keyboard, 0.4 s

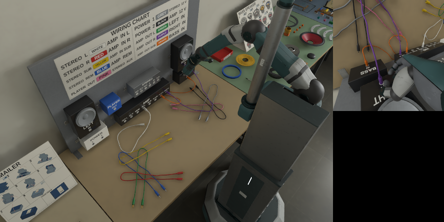R 118 1139 1304, -12 51 85, -50 71 -50, 10, tips 18 29 106, 18 65 108, 6 43 74. Base. Camera 1326, 0 77 64, 100 0 0

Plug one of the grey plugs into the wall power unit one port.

> d1 r6 s10
